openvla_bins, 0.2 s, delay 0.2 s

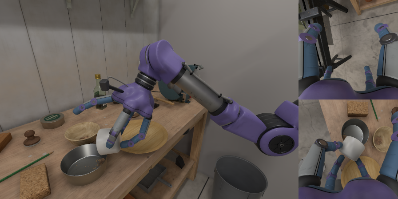R -105 116 457, -49 86 15, 8 -13 99, 68, tips 0 -38 179, 140 0 161, -1 50 181, -32 0 179. L 55 161 -204, -44 86 27, 2 -29 96, 195, tips 0 110 179, 110 0 179, 0 -110 179, -110 0 179. Camera 402, 1 -92 -38

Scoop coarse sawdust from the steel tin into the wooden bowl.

114 137 125 134 129 116 69 128 128 128 128 128 128 128 128 128 128 128 128 128 128 128 128 128 128 255 128 128 128 128 128 128 128 128 128 128 128 128
